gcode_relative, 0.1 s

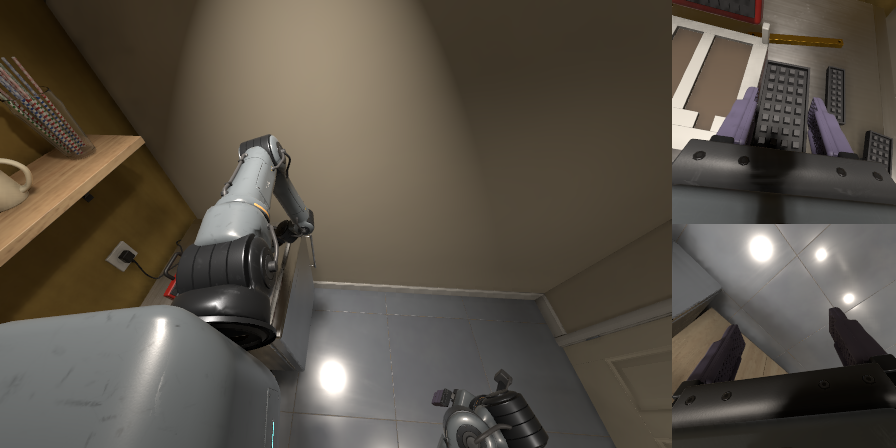R 461 43 172, 0 4 -100, 76 -64 -3, 94. L -109 627 110, -79 11 -60, 13 99 1, 55. Base. Head 83 50. Camera 169 77 878, 8 64 -76, 99 -12 0

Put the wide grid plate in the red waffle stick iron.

T2 G91 G1 X-8.6 Y-18.1 Z2.5 A-0.3 B0.3 C-0.9 S45.4
